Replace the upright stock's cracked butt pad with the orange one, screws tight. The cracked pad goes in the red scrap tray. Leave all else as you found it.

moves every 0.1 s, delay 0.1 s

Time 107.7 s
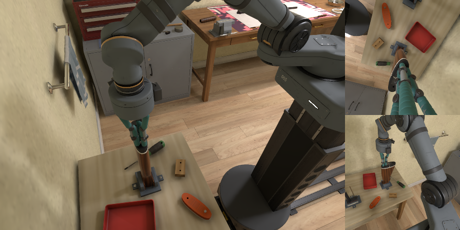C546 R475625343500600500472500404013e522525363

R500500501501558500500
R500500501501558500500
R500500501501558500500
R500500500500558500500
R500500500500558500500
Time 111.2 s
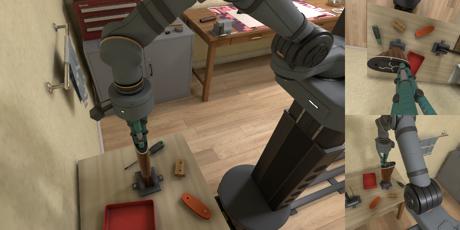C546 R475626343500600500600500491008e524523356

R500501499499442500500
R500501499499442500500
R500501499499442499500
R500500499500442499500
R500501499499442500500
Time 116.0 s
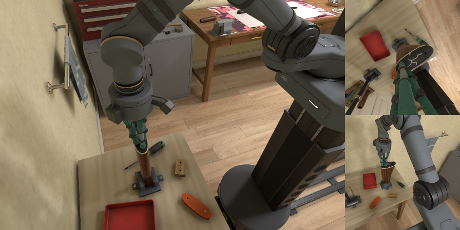C546 R475625343500600500476500597014e523523359

R500500500501554501486
R500501500500533501500
R500501500500507500500
R500501500500477500500
R500501499499453500500
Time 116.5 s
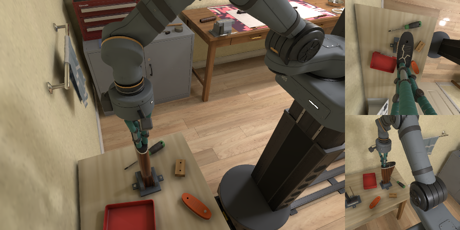C546 R475626343500600500531500595008e523523359

R500501499499443500500
R500501499500442500500
R500501499500442499500
R500501499500442499500
R500501499499443500500
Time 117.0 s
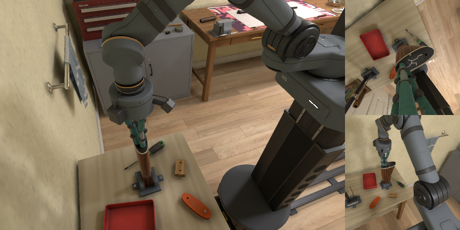C546 R475626343500600500433500574008e523523361

R500501499499443500500
R500501499499442499500
R500500499500442499500
R500500500500442500500
R500500500499442500500
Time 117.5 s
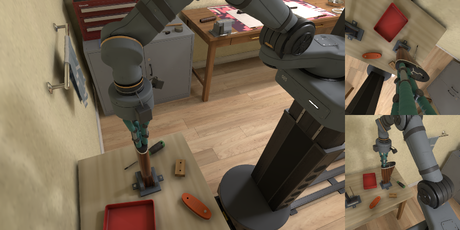C546 R475626343500600500403500475008e522524362

R500499500499442500500
R500499500499442500500
R500499500500443500500
R500499500500447500500
R500500500500466500500
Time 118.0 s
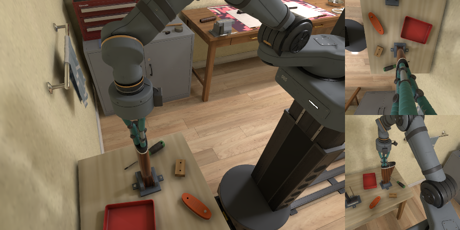C546 R475625343500600500476500403008e523524364

hold
R500500499500498500500
hold
hold
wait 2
R500493500500503500500
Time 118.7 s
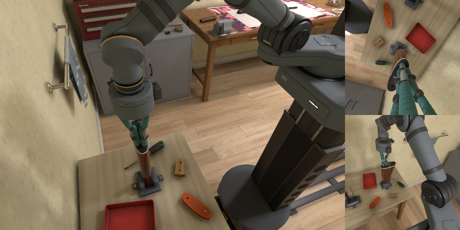C546 R475625343500600500496500400008e522525364

R500485500500507500500
R500477500500511500500
R504474498500514500500
R519485492500518500500
R535502486500522500500
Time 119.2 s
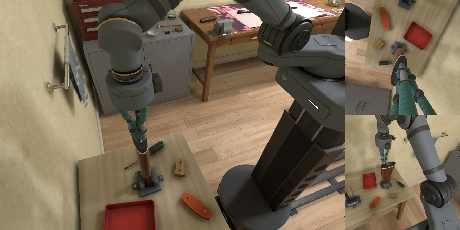C546 R476615342499600500477500403008e527518364

R543520483501525500500
R544532483501527499500
R539542484500529499500
R534547485500529500500
R530551488500529500500
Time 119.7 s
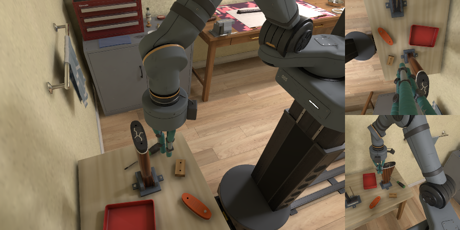C546 R498631333500600501434500425008e533518355

R526553490499529500500
R521556492499529500500
R515556494500529500500
R511552496500526500500
R507546497500523501500
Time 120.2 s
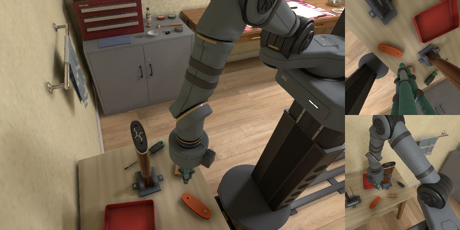C546 R510661328501600501405501469008e527535341

R504538499499519501500
R502531499499515501500
R500522500500510500500
R500514500500507500500
R500507500
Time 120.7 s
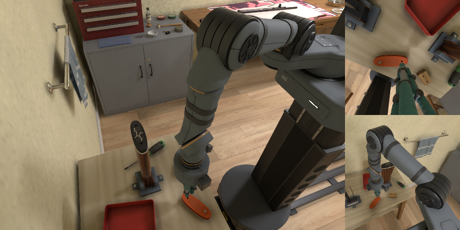C546 R512678327501600500400501498008e523548337

hold
hold
hold
R500501500
R500503500
R500504500
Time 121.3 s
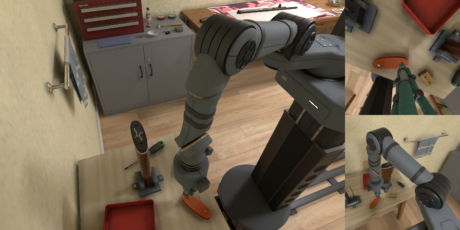C546 R512680327500600500400500499008e523550337

R500505500
R500505500
R500505500
R500505500
R500506500
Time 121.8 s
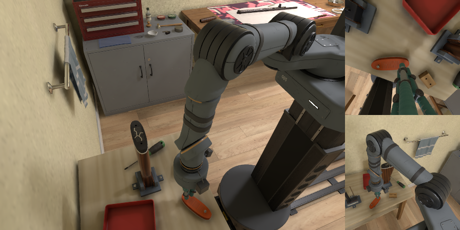C546 R512682327500600500400500499008e522552336

R500506500
R500505500
R500505500
R500506500
R500506500
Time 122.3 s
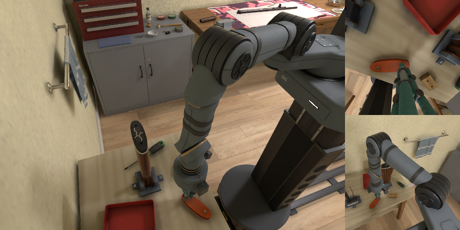C546 R512686327500600500400500499008e522555336

R500505500
R500504500
hold
hold
hold
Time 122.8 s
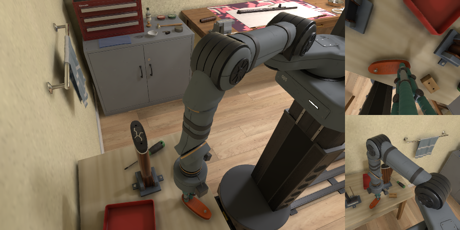C546 R511688327500600500400500499008e522557336

R500500500500500500510
R500500500500500500509
hold
hold
R500498500500501500511
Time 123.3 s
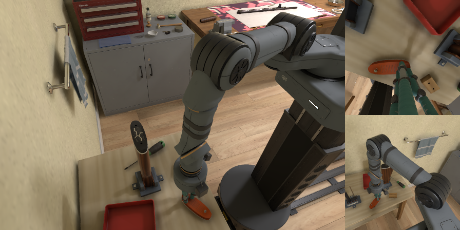C546 R511688327500600500400500499017e522557336

R500490500
R500480500500503500540
R501468501500507500540
R501458503500513500540
R501448506500519500534
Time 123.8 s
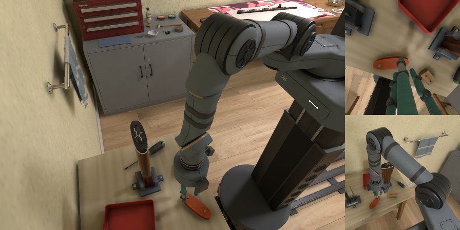C546 R512674328500600500401500511049e524544338

R501442510501524500500
R500440514501529499500
R497440515501532499500
R493441518501534499500
R489443520501535499500
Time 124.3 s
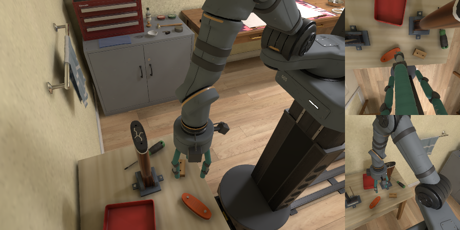C546 R511642335500600500420500560074e534517352

R482446521501536500500
R474449521501536500500
R464455521501535499500
R455463520501534499500
R446476517501532500500
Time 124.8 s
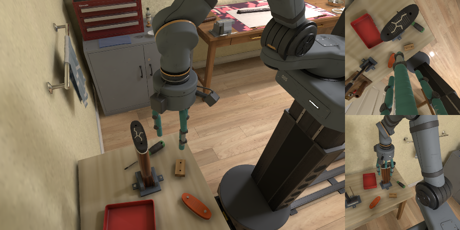C546 R495616346500600500473500596074e538508366

R442490514501529500500
R446510510500525500500
R455526506500521501500
R472534503501515501500
R487533500500508502500
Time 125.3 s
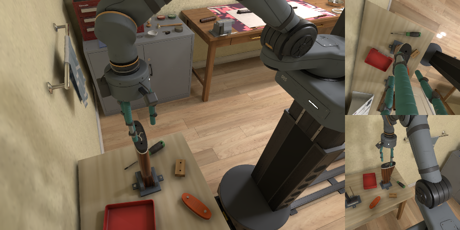C546 R471622351502600500516499599074e521523366

R496525499500504502500
R499516501500501501481
R500508501500500501500
R500503501500501501500
R500501499
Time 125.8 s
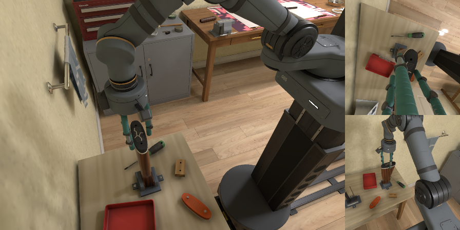C546 R470630351500600500520500598059e519526365

R500500499500499500500
hold
R500500499500500500496
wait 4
R500495499
R500489499
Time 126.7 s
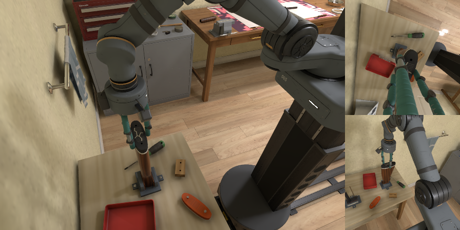C546 R470630351500600500519500598058e519526365

R500479497499497500500
R500472493499494501500
R499468484500491501500
R497468471500487501500
R495477456499482502500
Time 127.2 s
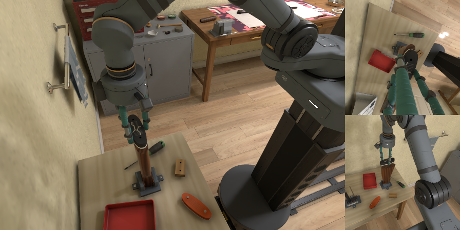C546 R469616346499600499509501600058e523522362

R495491447499478503500
R495511447500475504500
R495528452499474505500
R496541460499473506500
R496548469499472506500
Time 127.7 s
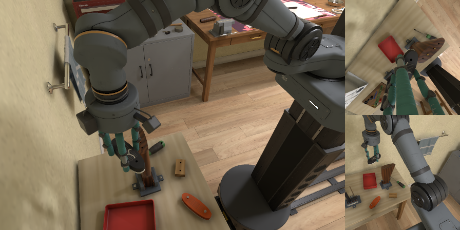C546 R467620320493600497465500594058e522532347

R497553477499472506500
R497556483500472506500
R498557488501474506500
R499557491501476505500
R499554495501479505500
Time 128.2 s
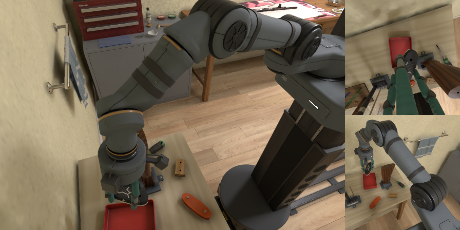C546 R466649308486599493424493564058e518548340

R499550497500482504500
R499541500500487503500
R499533501500491503500
R499523501500495502500
R500515501500497501500
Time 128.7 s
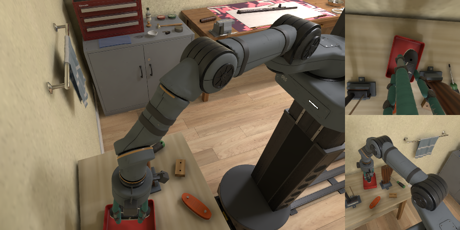C546 R465672307482598491410487541058e517563338

R500506501
hold
hold
R501500500
hold
hold
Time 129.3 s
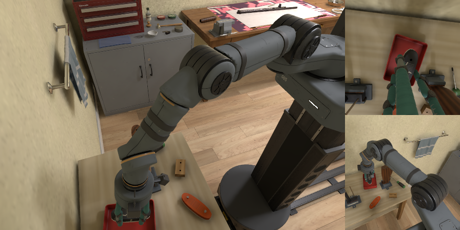C546 R465675307482598490409487540058e517565338

R500505501
R500512501
R499518501
R499521500
R499520500
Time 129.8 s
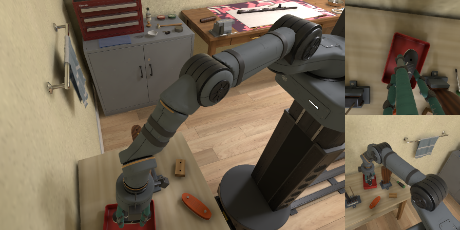C546 R465682307482598490409487540058e516572338

R499516500
R499511501500501501500
R500507500500501500512
R500503500
hold
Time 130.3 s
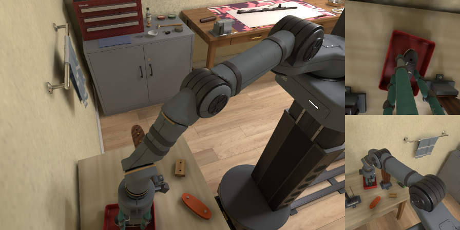C546 R465688307482598491410487541062e517578338

hold
hold
hold
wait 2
R501490500
R503479501500500500506
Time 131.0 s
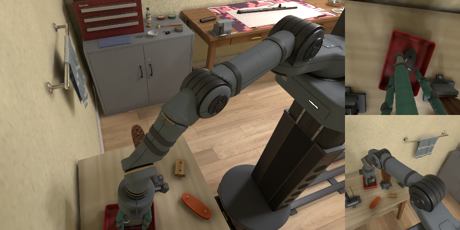C546 R465686307482598491410487541070e517576338

R509470503500502500500e500463504
R519468506500507498500
R538475510500515495500
R555487513500523492500
R563497514500528491500
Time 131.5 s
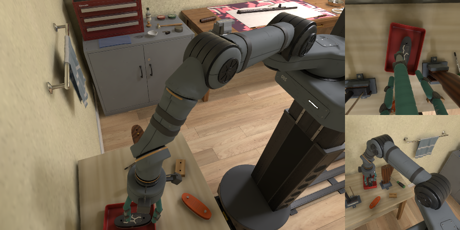C546 R481673311486599493420492559076e520554338

R564503515501531490500
R561507515502530491500
R556510514502527492500
R547513511502521494500
R535514509502515495500
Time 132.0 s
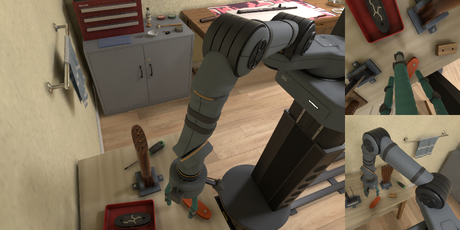C546 R511677318497600499458500591076e527548333

R522513505501508497500
R511511503501504498500
R504507501
hold
R500500500500500500500
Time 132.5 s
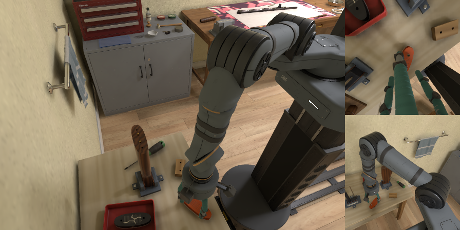C546 R517682319500600500466500594076e528551331

hold
hold
R500507500
R501515500
R501519499500501500500
